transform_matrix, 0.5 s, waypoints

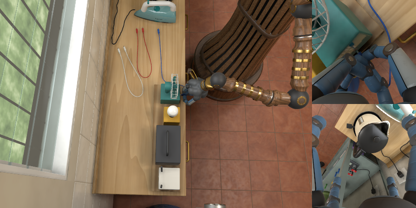R 334 -509 345, 5 0 -100, 75 -66 4, 195, tips 0 -110 179, 109 0 179, 0 109 179, -109 0 179. L 685 180 43, 42 -33 -85, -62 -78 0, 6, tips 0 7 164, -26 0 111, -2 -18 161, 16 0 142. Base. Camera 1139 536 1560, -18 -25 -95, -83 56 1
right matrix: 0.660 0.749 0.054 0.334 0.750 -0.661 0.003 -0.509 0.038 0.039 -0.999 0.345; gripper: 0.195; thumb: 0.000 -0.110 0.179; index: 0.109 0.000 0.179; middle: 0.000 0.109 0.179; ring: -0.109 0.000 0.179
left matrix: 0.662 -0.623 0.416 0.685 -0.528 -0.782 -0.331 0.180 0.532 0.000 -0.847 0.043; gripper: 0.006; thumb: 0.000 0.007 0.164; index: -0.026 0.000 0.111; middle: -0.002 -0.018 0.161; ring: 0.016 0.000 0.142
base: 0.000 0.000 0.000

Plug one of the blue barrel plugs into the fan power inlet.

right matrix: 0.660 0.749 0.055 0.333 0.750 -0.661 0.003 -0.510 0.039 0.039 -0.999 0.345
left matrix: 0.662 -0.623 0.417 0.688 -0.528 -0.782 -0.331 0.178 0.532 -0.001 -0.846 0.042; gripper: 0.000; thumb: 0.000 -0.004 0.154; index: -0.026 0.000 0.113; middle: 0.000 -0.004 0.150; ring: 0.022 0.000 0.134
